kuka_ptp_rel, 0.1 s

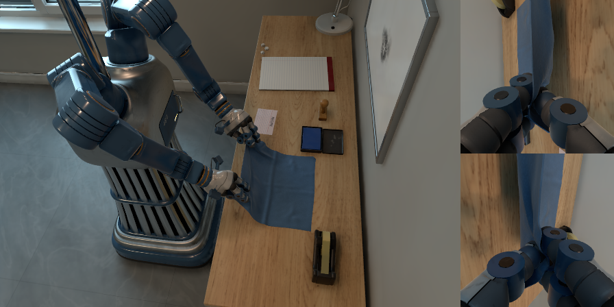R joints 47 48 16 126 -18 -40 -34, 486 -304 897, 77 7 -63, 64 0 77, 0, tips 0 -3 115, 17 8 120, -19 7 119. L joints -53 78 -34 118 -6 -55 42, 486 -100 896, 69 -45 -57, -64 0 -77, 0, tips 0 4 116, 17 -8 120, -17 -9 120. Torso joints 256. Camera 632 -872 1811, -17 60 -78, 98 17 -9

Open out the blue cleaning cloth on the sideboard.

R: PTP_REL {A1 2.22, A2 2.30, A3 -0.33, A4 0.40, A5 -3.43, A6 -3.40, A7 -0.13}
L: PTP_REL {A1 -1.06, A2 3.01, A3 0.45, A4 0.40, A5 2.91, A6 -3.69, A7 -0.81}
SET_torso({t1 -1.1})
